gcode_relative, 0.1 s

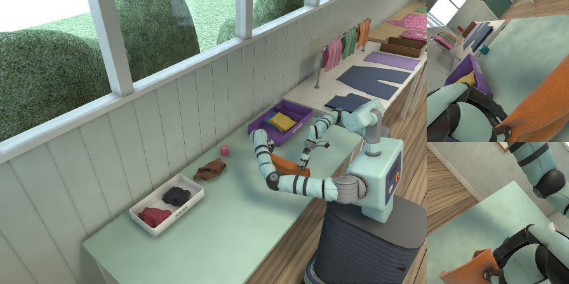R 379 27 114, 0 5 -100, 3 100 5, 4, tips 13 33 104, 17 49 105, 4 50 105. L 599 28 112, 0 -5 -100, -1 100 -5, 4, tips 14 -34 103, 18 -51 105, 4 -50 104. Base. Camera -123 1302 1267, 54 -60 -59, -76 -64 -5

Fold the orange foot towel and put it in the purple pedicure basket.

T1 G91 G1 X-0.1 Y10.7 Z-4.9 A0.0 B0.0 C0.0 S0.0
T2 G91 G1 X-0.1 Y11.4 Z-4.9 A0.0 B0.0 C0.0 S0.0
